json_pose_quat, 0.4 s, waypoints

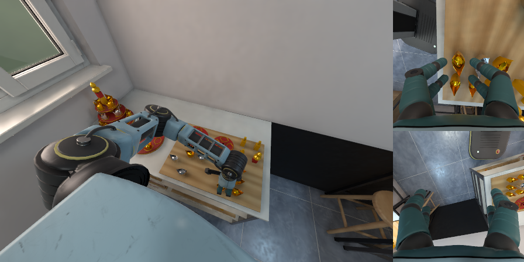R 300 -369 1120, 0 0 -100, 0 100 0, 112, tips 19 -66 131, 19 66 131, -19 66 131, -19 -66 131. L 328 47 836, 1 0 -100, 92 39 0, 39, tips 19 27 131, 19 -28 131, -19 -28 131, -19 28 131. Base. Head 36 52. Camera 113 42 1454, 50 36 -79, 59 -81 0
{"right": {"position": [0.300, -0.369, 1.120], "rotation": [0.002, 0.000, 1.000, 0.002], "gripper": 0.112, "thumb": [0.019, -0.066, 0.131], "index": [0.019, 0.066, 0.131], "middle": [-0.019, 0.066, 0.131], "ring": [-0.019, -0.066, 0.131]}, "left": {"position": [0.328, 0.047, 0.836], "rotation": [0.002, 0.554, 0.833, 0.002], "gripper": 0.039, "thumb": [0.019, 0.027, 0.131], "index": [0.019, -0.028, 0.131], "middle": [-0.019, -0.028, 0.131], "ring": [-0.019, 0.028, 0.131]}, "base": [0.000, 0.000, 0.000], "head": [0.627, 0.907]}

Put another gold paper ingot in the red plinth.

{"left": {"position": [0.327, 0.049, 0.798], "rotation": [-0.001, 0.510, 0.860, 0.000], "gripper": 0.020, "thumb": [0.019, 0.018, 0.130], "index": [0.019, -0.017, 0.130], "middle": [-0.019, -0.017, 0.130], "ring": [-0.019, 0.017, 0.130]}, "head": [0.626, 0.908]}
